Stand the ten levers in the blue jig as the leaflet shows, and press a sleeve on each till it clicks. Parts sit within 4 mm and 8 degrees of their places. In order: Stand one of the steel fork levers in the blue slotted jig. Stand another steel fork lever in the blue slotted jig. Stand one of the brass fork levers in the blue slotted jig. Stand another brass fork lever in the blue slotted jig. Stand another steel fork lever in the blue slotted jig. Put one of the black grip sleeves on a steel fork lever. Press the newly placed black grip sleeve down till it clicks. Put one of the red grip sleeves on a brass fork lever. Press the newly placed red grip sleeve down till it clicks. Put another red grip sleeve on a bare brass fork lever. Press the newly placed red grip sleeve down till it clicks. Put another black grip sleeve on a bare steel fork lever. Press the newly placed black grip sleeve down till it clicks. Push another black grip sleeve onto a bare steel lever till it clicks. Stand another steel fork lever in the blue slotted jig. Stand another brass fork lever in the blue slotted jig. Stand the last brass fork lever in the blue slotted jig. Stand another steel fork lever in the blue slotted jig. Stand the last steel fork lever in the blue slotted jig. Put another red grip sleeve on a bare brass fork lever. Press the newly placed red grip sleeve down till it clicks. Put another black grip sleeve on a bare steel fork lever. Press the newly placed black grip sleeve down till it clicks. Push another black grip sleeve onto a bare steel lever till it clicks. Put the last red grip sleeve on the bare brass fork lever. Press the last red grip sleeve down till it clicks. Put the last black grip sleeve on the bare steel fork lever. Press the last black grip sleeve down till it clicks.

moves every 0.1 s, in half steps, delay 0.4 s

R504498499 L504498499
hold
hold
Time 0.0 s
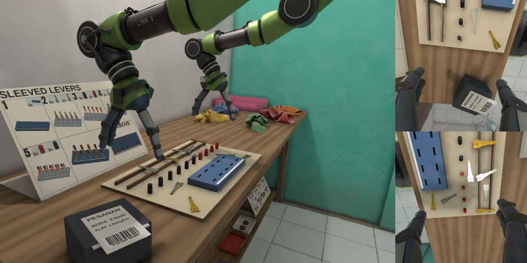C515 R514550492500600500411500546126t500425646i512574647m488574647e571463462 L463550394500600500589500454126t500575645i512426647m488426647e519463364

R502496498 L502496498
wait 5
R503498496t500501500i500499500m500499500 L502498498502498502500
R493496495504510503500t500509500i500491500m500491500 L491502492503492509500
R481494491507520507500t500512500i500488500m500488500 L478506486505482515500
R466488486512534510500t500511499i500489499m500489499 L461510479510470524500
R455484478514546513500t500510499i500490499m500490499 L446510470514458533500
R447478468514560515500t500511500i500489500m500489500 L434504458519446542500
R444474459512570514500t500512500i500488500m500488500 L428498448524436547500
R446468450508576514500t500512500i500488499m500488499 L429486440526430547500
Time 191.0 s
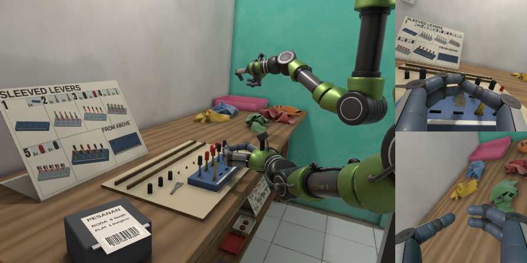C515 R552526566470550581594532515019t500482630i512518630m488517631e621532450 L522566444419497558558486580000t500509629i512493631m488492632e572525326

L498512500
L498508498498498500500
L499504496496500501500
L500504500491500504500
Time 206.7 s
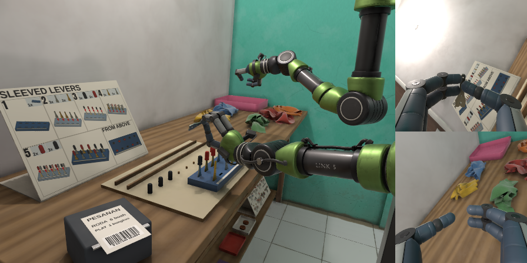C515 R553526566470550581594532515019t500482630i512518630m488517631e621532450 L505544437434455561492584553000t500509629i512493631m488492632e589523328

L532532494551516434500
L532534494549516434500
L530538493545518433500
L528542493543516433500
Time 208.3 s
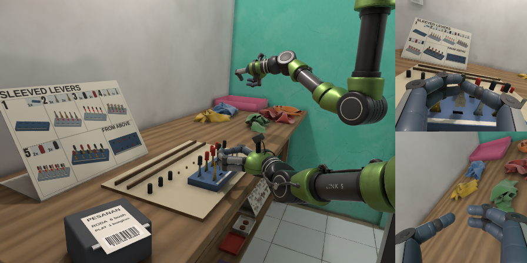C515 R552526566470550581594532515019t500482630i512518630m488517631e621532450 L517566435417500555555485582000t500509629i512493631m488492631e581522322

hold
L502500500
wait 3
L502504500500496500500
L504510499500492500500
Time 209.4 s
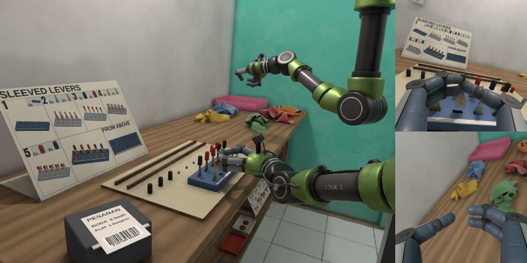C515 R553526566470550581594532515019t500482630i512518630m488517631e621532450 L517567435416500555554485583000t500509629i512493631m488492631e580523322

L498506500
L498504498498500502500
L502504500493500505500
L504504503486500508500
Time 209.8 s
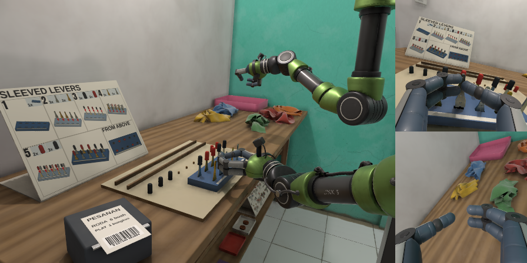C515 R552526566470550581594532515019t500482630i512518630m488517631e621532450 L517569435415501552551486585000t500509629i512493631m488492631e577523322

L507508507482500509500
L506510509480500511500
L506512509484500507500
L503512505491500506500
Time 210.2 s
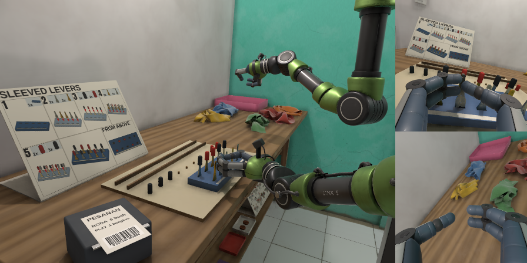C515 R553526566470550581594532515019t500482630i512518630m488517631e621532450 L517570435414501552551489585000t500509629i512493631m488492631e577524323

L504512503
L502510500
hold
hold
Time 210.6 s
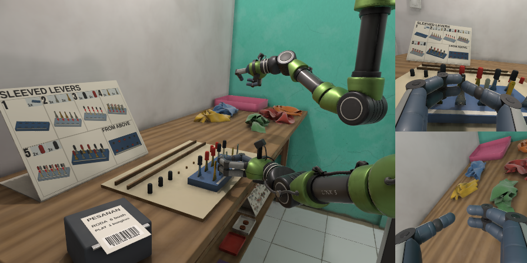C515 R552526566470550581594532515019t500482630i512518630m488517631e621532450 L517572436414502551551500586000t500509629i512493631m488493631e575524323

hold
Rt500499500
Rt500493506i500506506m500507506
Rt500475516i500524516m500524516
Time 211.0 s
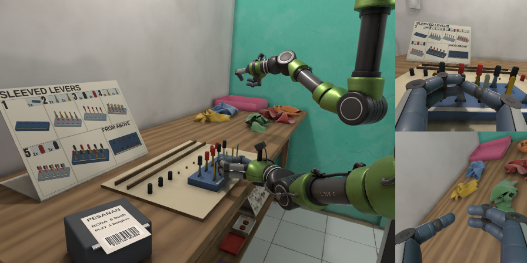C515 R552526566470550581594532515019t500482630i512518630m488517631e621532450 L518574436414501552552501586000t500509629i512493631m488492631e575524324

Rt500457516i500543516m500543516
Rt500456509i500547508m500547508
hold
Rt500484498i500516498m500516498
hold
Rt500497499
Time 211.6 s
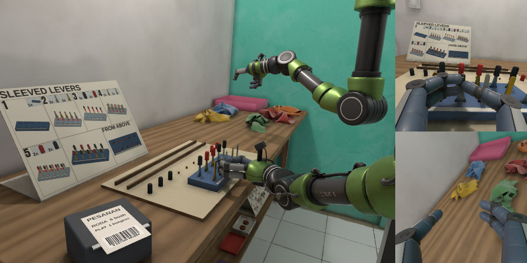C515 R552526566470550581594532515085t500448647i512550648m488550648e621532450 L518574436414501552552501586000t500509629i512493631m488492631e575524324

Rt500504499i500496500m500496500 Lt500496498i500502499m500504497
Rt500512500i500488500m500488500 Lt500499499i500501499m500501499
Ri500488500 Lt500501500i500499500m500499500
Rt500511499i500489499m500490499 Lt500502500i500498500m500498500
Rt500510499i500489499m500490499 Lt500504500i500496500m500496500
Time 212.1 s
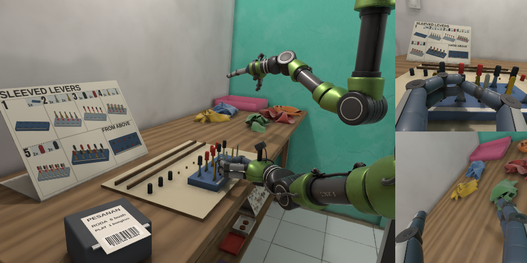C515 R553526566470550581594532515126t500425646i512574647m488574647e621532450 L518574436414501552552501586000t500509629i512493631m488492631e575524324

Rt500511500i500489500m500489500 Lt500509500i500490500m500490500
Rt500512500i500488500m500488500
Rt500512500i500487500m500488500 Li500494500m500494500
Rt500511500i500488500m500488500 Lt500502501
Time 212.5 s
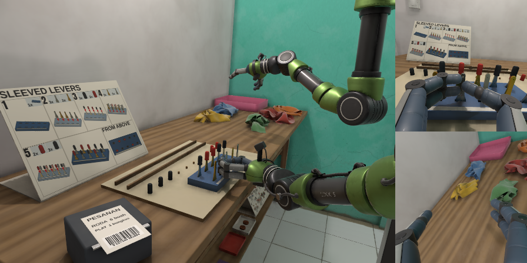C515 R552526566470550581594532515106t500438646i512560647m488561647e621532450 L518574436414501552552501586001t500510629i512492631m488492631e575524324

Rt500512500i500488500m500488500
Rt500512500i500488500m500488500
Rt500512500i500488500m500488500 Lm500500499
Rt500512500i500488500m500488500
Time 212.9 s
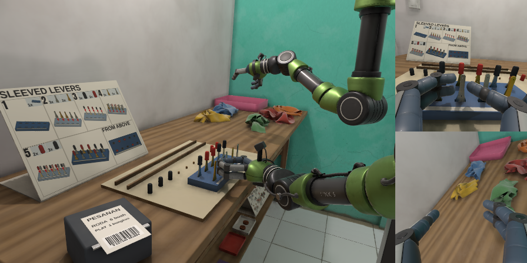C515 R552526566470550581594532515077t500452646i512546646m488547647e621532450 L518574436414501552552501586018t500518629i512483631m488483631e575524324

Rt500512500i500488500m500488500
Rt500505500i500497500m500495500
Rt500505498i500497499m500497499
Rt500504500i500497500m500497500
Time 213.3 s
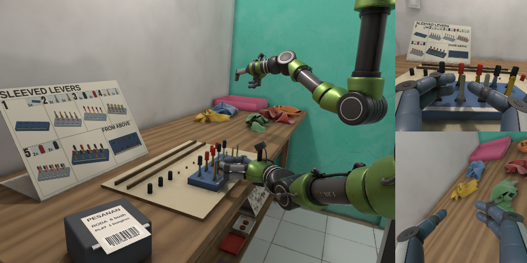C515 R552526566470550581594532515048t500467646i512531647m488533647e621532450 L518574437414501552552501586020t500519630i512482631m488482631e575524324

Rt500504500i500496500m500495500
Ri500496501
Rt500502500i500498500m500498500
R500498498t500506498i500496499m500496499 L502498498
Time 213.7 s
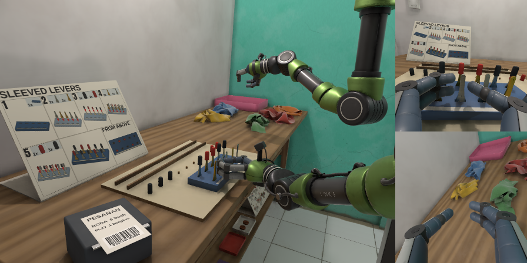C515 R552526566470550581594532515028t500478645i512522646m488523646e621532450 L518574436414501552552501586020t500519630i512482631m488482630e575524324

R500494498t500500501i500499500m500499500 L509490494500502500500
R501490496t500498500 L517480487502504500500
R497490491500498500500t500497501 L517468483
R495492485500496500500 L509458481504502499500
R489502474496492497500 L490444478507494497500
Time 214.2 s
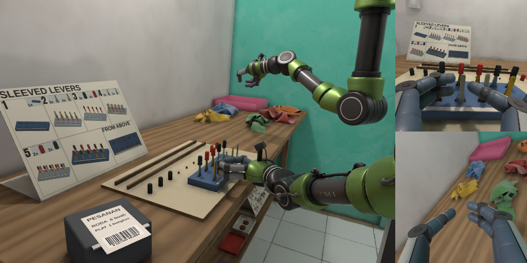C515 R552526566470550581594532515018t500483645i512518646m488518646e621532450 L518574436414501551552501586020t500519630i512482631m488482630e574524324

R480516462492488497500 L467432478509486494500
R465536435483478491500 L441418475510476492500
R451554410476470486500 L419406473510470488500
R442566392469462478500 L404400470511466486500
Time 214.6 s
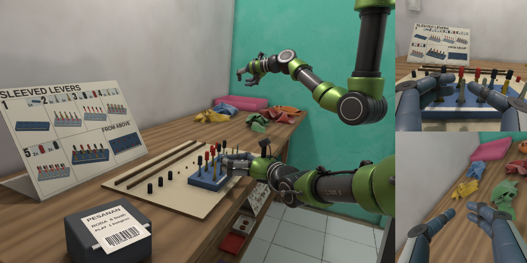C515 R552524565469550581593532516020t500481645i512518647m488518646e621532450 L520569434415501553553500585020t500519630i512482631m488482630e575522319

R437570387466456476500 L396400467511466482500
R437572387463454471500 L393404464513466482500
R437572389463452467500 L390408458514466480500
R437572389462452463500 L389414449514466480500
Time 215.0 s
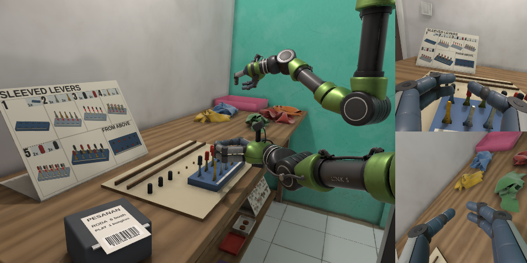C515 R547529555463557573593529524020t500481646i512518647m488518646e623532448 L512557430410503543543493590020t500519630i512482631m488482630e581520317

R437572389465450459500 L387420441512468480500
R435570389465450457500 L388428431512470480500
R434570391468450454500 L388436423512472480500
R434570391470450452500 L391440415514474480500
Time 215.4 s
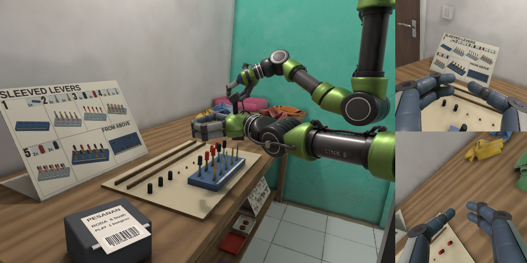C515 R536542536458576550589521541020t500481646i512518647m488518646e623532451 L494541425404510526524483596020t500519630i512482631m488482630e590521323

R436570393472452450500 L394444410513474482500
R446566407478460455500 L400448403511476484500
R458558427482470462500 L403452395511478486500
R474548453487480473500 L410458388509478485500
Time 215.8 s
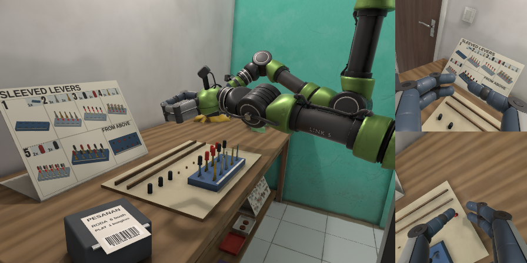C515 R525554517468592524578511562020t500481646i512518647m488518646e616533460 L476529414403521510504475597020t500519630i512482631m488482630e595524336

R487538473489488482500 L420470382507480485500
R494530487492494488500 L431488374505480485500
R497524495495498493500 L444506370505480483500
R500514498 L457520376505480483500
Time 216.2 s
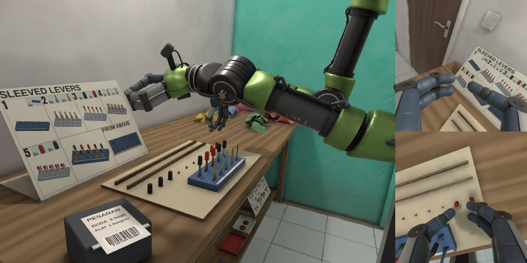C515 R516566502490599506563502578020t500481646i512518647m488518646e604532467 L458521399405531498489469594020t500519630i512482631m488482630e591528351

L470528387503482482500
L479530405503486484500
L487528425502488486500
L492520446502490490500
